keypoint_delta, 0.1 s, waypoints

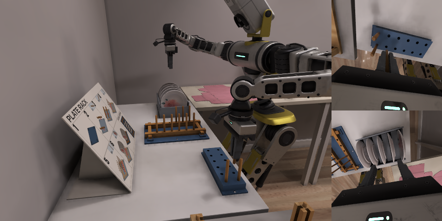R 22 165 1210, 0 100 0, -10 0 100, 58. L 207 346 522, 0 100 0, -10 0 99, 8. Base. Camera 447, -1 35 94, 100 3 0

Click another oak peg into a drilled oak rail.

R500500501501500498499500498 L490451519501500493500500509 B500500500
